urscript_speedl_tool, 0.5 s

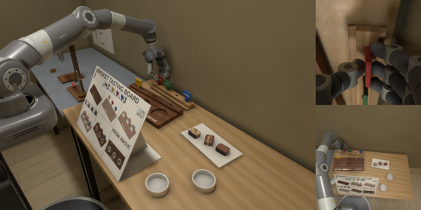R -1 571 1185, 20 96 -17, 79 -6 61, 5, tips 0 -16 176, 30 11 179, 0 13 178, -30 13 178. Base. Camera 651, -1 54 84, 100 1 0

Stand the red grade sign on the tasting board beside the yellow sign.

speedl(in_tool([-0.017, 0.002, -0.060, 0.00, 0.00, 0.00]), a=5)
rq_move(255)
set_thumb([0.000, 0.007, -0.003])
set_index([0.000, -0.003, -0.001])
set_middle([0.000, -0.004, -0.001])
set_ring([0.000, -0.004, -0.002])
set_base([0.000, 0.000, 0.000])
